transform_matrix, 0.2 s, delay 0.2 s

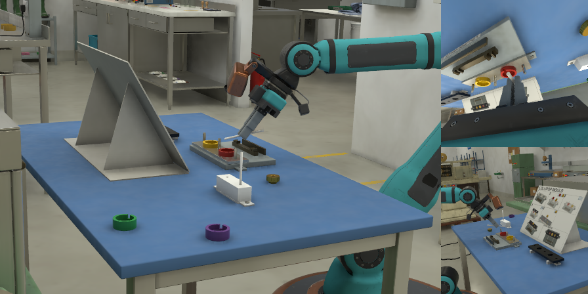R 374 -68 79, 58 -9 -81, 16 99 1, 4. Camera 1091 1527 476, -37 -90 -24, -93 37 3
matrix: -0.799 0.163 0.579 0.374 0.138 0.987 -0.088 -0.068 -0.586 0.009 -0.810 0.079; gripper: 0.004

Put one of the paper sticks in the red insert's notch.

matrix: -0.700 -0.043 0.712 0.361 -0.029 0.999 0.032 -0.087 -0.713 0.002 -0.701 0.062; gripper: 0.000
